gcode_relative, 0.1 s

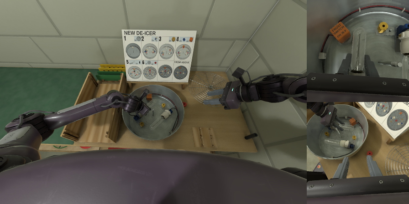R 411 -241 250, 32 56 -76, 87 -50 0, 43. L 468 52 43, 40 -30 -86, -70 -71 -8, 31. Base. Camera 122 0 687, 51 2 -86, 3 -100 0

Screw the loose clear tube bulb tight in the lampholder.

T2 G91 G1 X0.4 Y0.5 Z-0.2 A-4.8 B4.7 C-0.2 S26.9
